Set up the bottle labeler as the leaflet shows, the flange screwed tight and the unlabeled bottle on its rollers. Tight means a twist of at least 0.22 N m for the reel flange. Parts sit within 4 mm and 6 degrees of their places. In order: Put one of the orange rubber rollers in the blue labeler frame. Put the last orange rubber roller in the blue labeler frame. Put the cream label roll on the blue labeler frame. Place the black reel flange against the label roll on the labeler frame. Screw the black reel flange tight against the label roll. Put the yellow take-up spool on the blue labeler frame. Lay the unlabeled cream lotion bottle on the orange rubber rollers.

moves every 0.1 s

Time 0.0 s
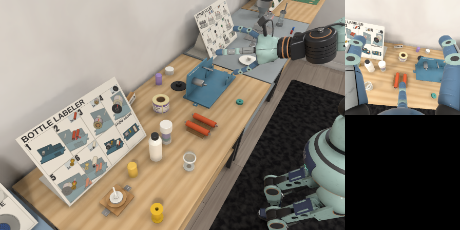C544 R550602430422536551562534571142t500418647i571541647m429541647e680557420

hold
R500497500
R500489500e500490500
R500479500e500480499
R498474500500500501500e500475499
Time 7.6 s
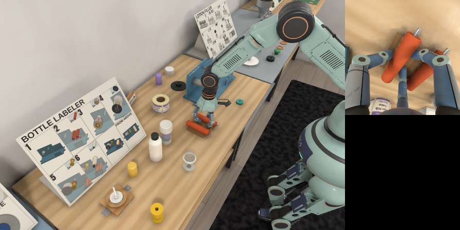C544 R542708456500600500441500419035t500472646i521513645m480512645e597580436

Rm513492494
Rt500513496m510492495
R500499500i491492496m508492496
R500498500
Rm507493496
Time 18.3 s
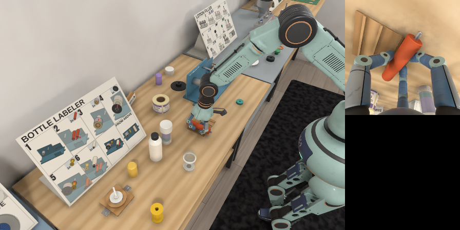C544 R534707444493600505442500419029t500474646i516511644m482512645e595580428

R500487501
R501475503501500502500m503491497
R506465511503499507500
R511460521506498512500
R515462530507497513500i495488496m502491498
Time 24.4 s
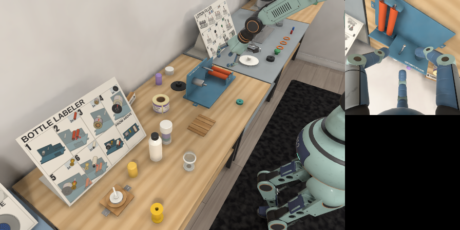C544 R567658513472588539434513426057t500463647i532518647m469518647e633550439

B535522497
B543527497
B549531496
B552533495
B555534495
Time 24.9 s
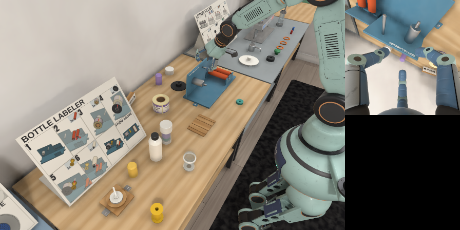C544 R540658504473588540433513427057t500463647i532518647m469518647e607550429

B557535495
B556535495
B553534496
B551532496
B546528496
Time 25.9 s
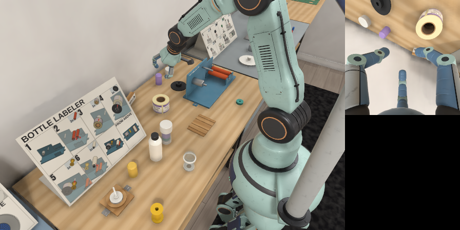C544 R494658490474588541432513428057t500463647i532518647m469518647e557550412

hold
R503499501
hold
hold
hold
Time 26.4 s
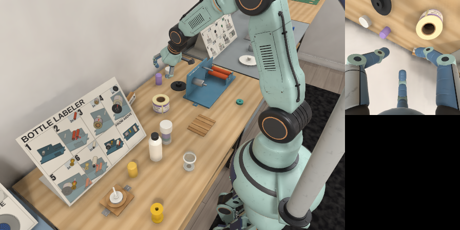C544 R495658490474588541432513428057t500463647i532518647m469518647e557550412

hold
hold
R501508497498503501500
R502516493496506502500t500495500i505503500m495503500
R500523492493508500500t500490500i509506500m491505500
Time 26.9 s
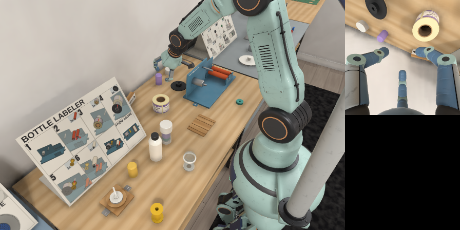C544 R496663488475589538427509432062t500460647i534519647m466519647e556551413

R498527492490508497500t500496500i504503500m495503500
R496529494487508495500t500487500i512507500m488507500
R494528495486507493500t500495500i505503500m495503500
R493525497486505492500t500485500i514508500m486508500
R492522498486504493500t500495500i505503500m495503500
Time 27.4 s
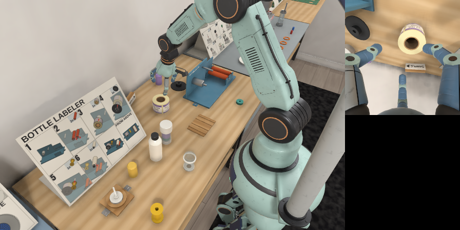C544 R493677485490598518419503441094t500445647i548527647m453527647e546559422

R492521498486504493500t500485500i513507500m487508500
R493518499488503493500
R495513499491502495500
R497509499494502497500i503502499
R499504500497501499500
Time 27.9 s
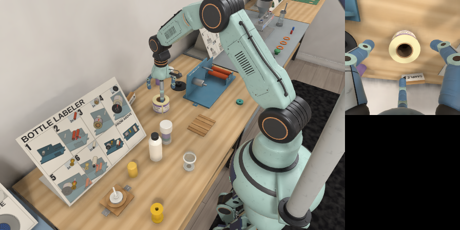C544 R491685483500600500417500445117t500433647i558533647m443534647e538570431

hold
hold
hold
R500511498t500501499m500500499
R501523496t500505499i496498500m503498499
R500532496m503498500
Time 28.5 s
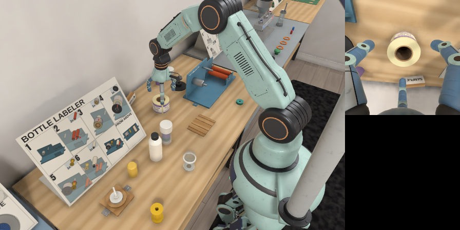C544 R491690483500600500417500445115t500435646i557533646m443533646e536573433

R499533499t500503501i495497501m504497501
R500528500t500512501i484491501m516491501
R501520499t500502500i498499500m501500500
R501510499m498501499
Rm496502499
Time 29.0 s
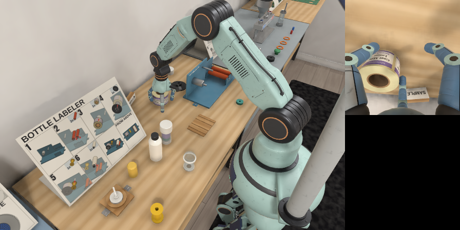C544 R491703482500600500417500445101t500441647i549529647m448530647e533579436

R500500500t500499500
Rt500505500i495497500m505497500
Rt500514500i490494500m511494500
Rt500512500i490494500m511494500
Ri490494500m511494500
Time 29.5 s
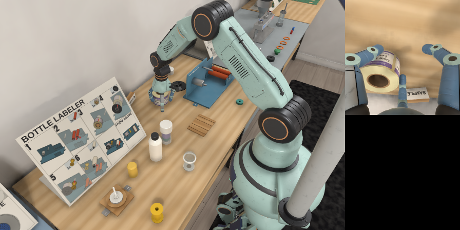C544 R491703482500600500417500445082t500452647i543525647m457525646e533579436

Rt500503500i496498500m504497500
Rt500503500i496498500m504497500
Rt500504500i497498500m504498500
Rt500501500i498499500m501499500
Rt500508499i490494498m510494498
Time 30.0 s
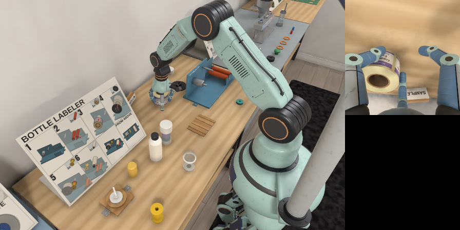C544 R491703482500600500417500445071t500456647i537522647m462522646e533579436

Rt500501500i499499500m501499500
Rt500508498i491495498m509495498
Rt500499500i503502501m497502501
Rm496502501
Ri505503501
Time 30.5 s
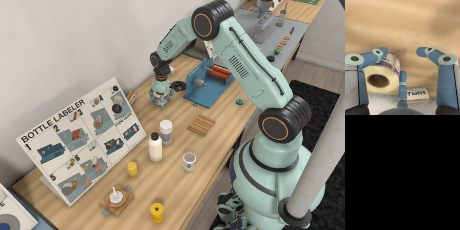C544 R491703482500600500417500445065t500459646i535520647m465521647e533579436

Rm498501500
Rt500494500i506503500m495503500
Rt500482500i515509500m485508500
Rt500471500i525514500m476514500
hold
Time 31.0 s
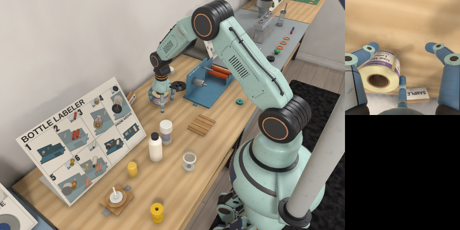C544 R491703482500600500417500445109t500436647i554531648m446531647e533579436

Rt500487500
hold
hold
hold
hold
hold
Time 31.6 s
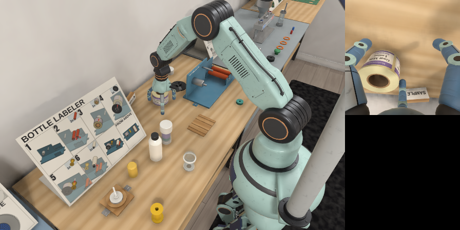C544 R491703482500600500417500445126t500429647i561535647m439535647e533579436

R500500502
R499500510
R498500519t500502500i499500500m501499500
R497500525t500506500i494497501m506496501
R498501526i496498500m504498500
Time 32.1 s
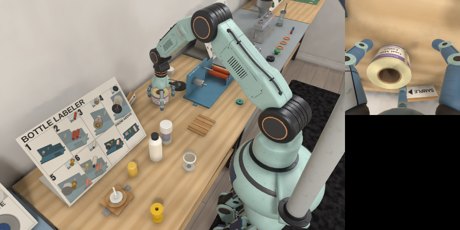C544 R490703491500600500417500445119t500432647i559534647m442533647e533583439

R498500522t500509500i492495500m504498500
R498500517t500502500i497498500m503498500
R499500509i497498500m503498500
Rt500500499i498499500m504498500
R500500500t500503500
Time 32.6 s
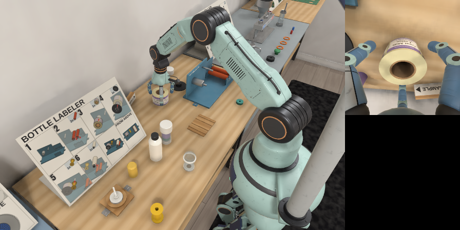C544 R489703497500600500417500445108t500437646i553531647m447531647e533587443

Rt500509500i493496500m507496500
Rt500511501i490494500m510494500
Rt500510500i490495500m510494500
Rt500506500i490494500m510494500
Rt500505500i496498500m498501500
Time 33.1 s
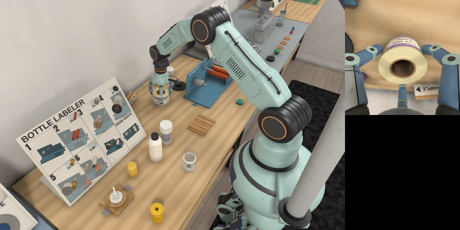C544 R489703497500600500417500445083t500449647i542524647m457524647e533587443

Rt500505500i500500499
Ri500501500
Rt500500499i499500500m501500500
Rt500511498i485491498m516491498
Rt500522495i472483492m530483493
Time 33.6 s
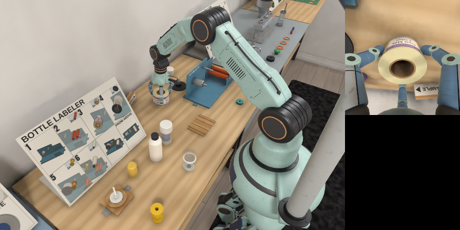C544 R489703497500600500417500445079t500454646i540524647m458525647e533587443

Rt500529492i464479486m535479488
Rm534480488
hold
Ri466479487
hold
R500497500
R500487500
R501477500499501502500
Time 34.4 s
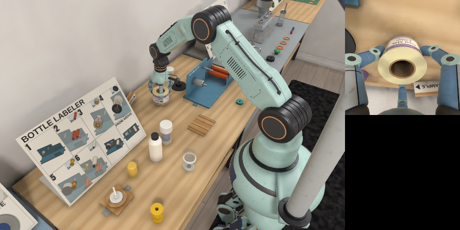C544 R489699497499600500417499445077t500455646i539523646m458524646e533585443

R502479498496504507500
R503485498493507512500
R504491497493508515500
R504494496493508515500
R505495494493509515500i467478487
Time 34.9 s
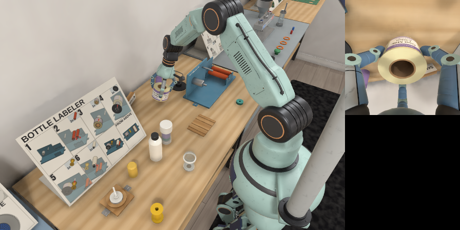C544 R490693495475596490413473458077t500455646i539523646m458524646e541578443

R506495493493510515500
R508496492493510514500
R509496491493511514500
R510496490494512513500
R511495489494513512500
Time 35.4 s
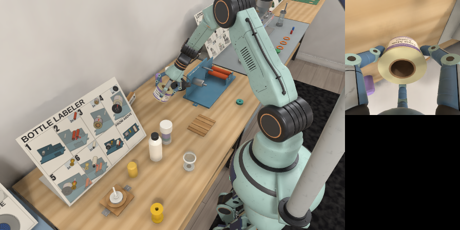C544 R494691489449585488417448481077t500454646i539523646m459524646e550573444

R513496487493514511500
R515497487493514509500
R518497487493515508500
R520498488493515507500
R523499489493516506500
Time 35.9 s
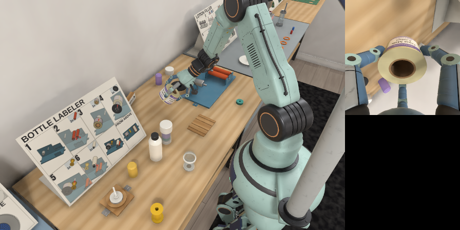C544 R503689483434575495425435511077t500454646i539523646m459524646e557568443

R524500490492516505500
R526500491492516504500m532480489
R529500493492516503500
R531501495492516503500
R532501497492516503500
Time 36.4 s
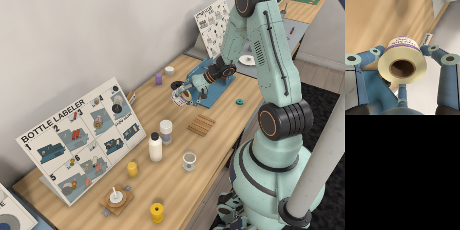C544 R518689479429570506438434543077t500454646i539523646m459524646e565565443

R534501499492517503500
R535501500492517503500
R535502500492516504500i467477487
R535502501492515505500
R536502502493515507500
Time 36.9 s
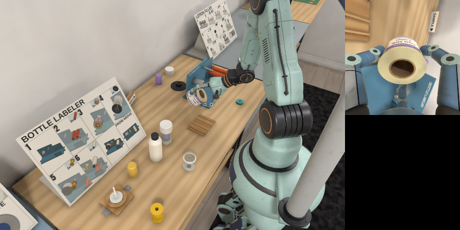C544 R537690480427566518461438568077t500454646i539523646m459524646e576564446

R536501503494515508500
R533501504494514509500
R530502505495514511500
R528502506496513513500
R525502507497512514500
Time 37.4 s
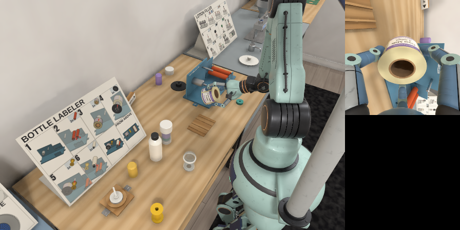C544 R554690483421552533494441580077t500454646i539523646m459524646e593570453

R520502509499510515500
R516503510500509515500
R512504511500508516500
R508504512501508517500
R505504513502507518500i468477487m532479489
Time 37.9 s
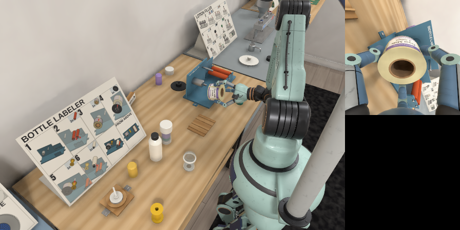C544 R560691489415527546525444579077t500454646i539523646m458524646e606586463

R504503513503506517500
R503503512503506516500
R502503510503505516500
R501503507503503513500
R501502505502503508500
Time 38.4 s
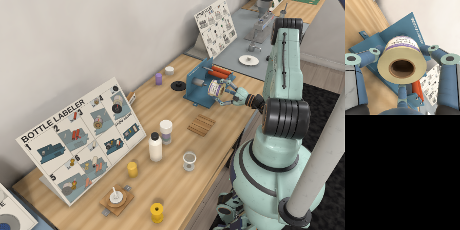C544 R562692495416501554546450573077t500454646i539522646m458523646e609604471

R501501502501502504500
hold
hold
hold
R489498502500501500500
R478497505500502499500
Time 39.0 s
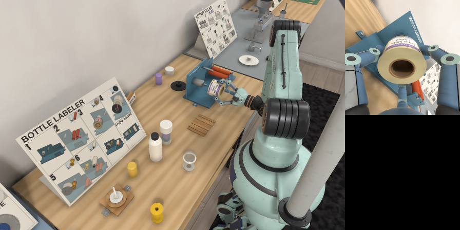C544 R560692496417499555548450572077t500454646i539522646m458523646e607606472

R475497508
R478498510
R484499510
R487499509
R485500510
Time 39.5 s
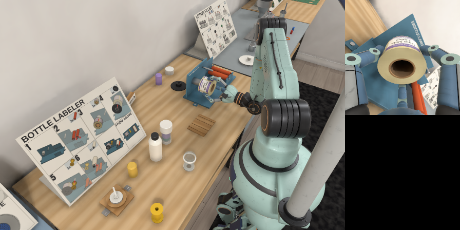C544 R550691501417500556549450571077t500454646i539522646m458523646e595605473

R481500512
R479499514
R480499513
R484499510
R490500506
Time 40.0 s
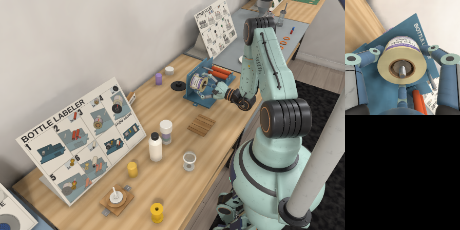C544 R539691508417500556549450571077t500454646i539522646m458523646e584605473

R496500503
hold
hold
R499500500
hold
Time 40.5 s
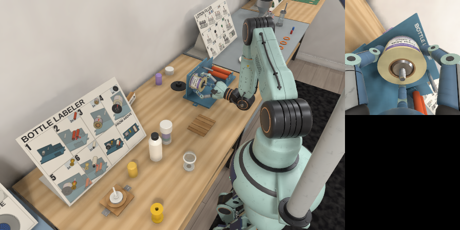C544 R539691508417500556549450571077t500454646i539522646m458524646e583604473

R499500501t500528493i468477486m531479489
hold
Rt500524495i472481490m527482492
Rt500510499i488491498m512492499
Rt500499500i501500500m500501500
Rt500498500i502501500m498502500
Rt500496500i504502500m496503500
Rt500489500i512507500m490506500
Rt500489500i511507500m489506500
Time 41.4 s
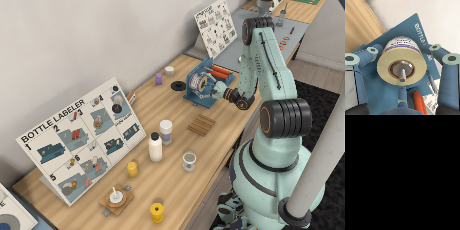C544 R539691508417500556549450571089t500447646i545525647m453527647e583605473

Rt500493500i507505500m495503500
R500500500
Rm502499500
Rt500501500
R508500494
R519500488
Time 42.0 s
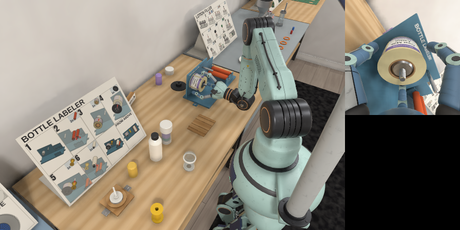C544 R540691507417500556549450571102t500441646i551530647m448529647e584605473

R525498487498499495500
R525495490495497489500
R521491494494496485500
R516488500494496483500
R514485506495495483500
